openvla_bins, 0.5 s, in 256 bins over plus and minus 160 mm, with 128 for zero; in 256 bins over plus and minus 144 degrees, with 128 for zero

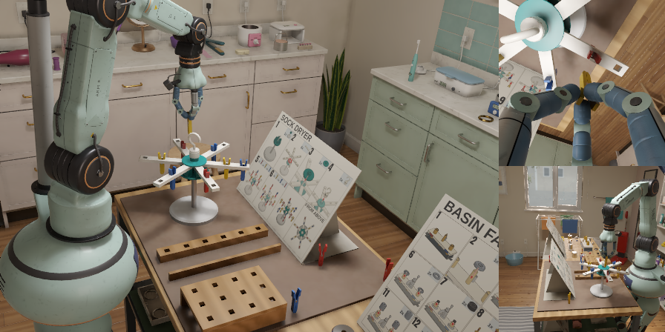R -176 -154 1533, -5 88 48, -41 -45 79, 6, tips 0 -11 146, 10 5 147, -10 6 146. Base. Camera 910, 6 -88 -48

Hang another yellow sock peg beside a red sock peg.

97 139 166 128 128 128 0 128 128 128 128 128 128 128 128 128 128 128 128
